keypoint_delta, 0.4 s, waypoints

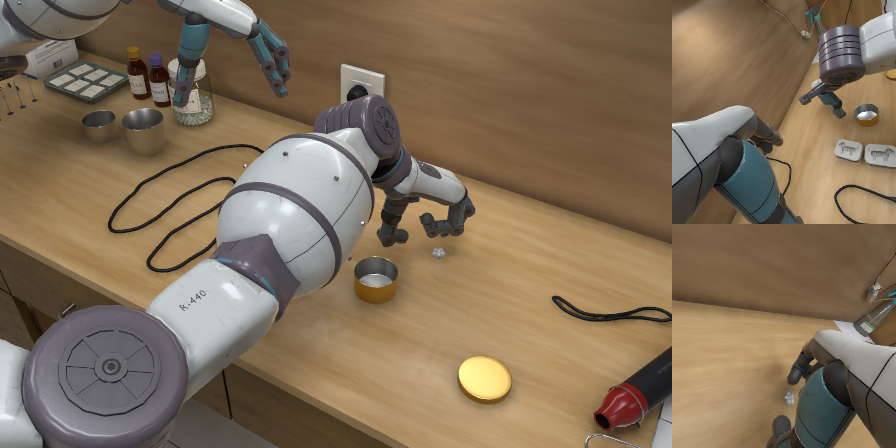R 131 665 739, -1 100 0, 97 1 24, 29, tips 24 24 133, 24 93 135, 8 55 93. L -153 468 843, 0 100 0, -97 0 -24, 119, tips 22 14 152, 30 -130 154, 6 -130 154. Camera 691, 0 65 76, 100 0 0

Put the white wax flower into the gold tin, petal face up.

R503502500507500501493500498t500505500i501495500m500500500 L500500500
